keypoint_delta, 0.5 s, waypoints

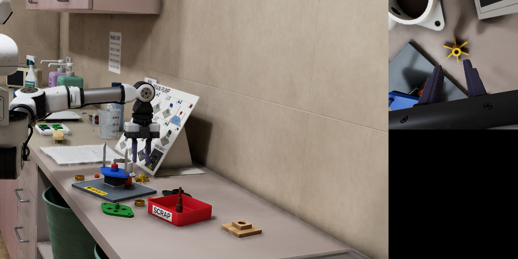R -152 441 1852, 0 100 0, 95 0 31, 31. Base. Camera 1434, 1 18 98, 100 -6 0

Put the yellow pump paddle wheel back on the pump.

R505551508500500501499500504
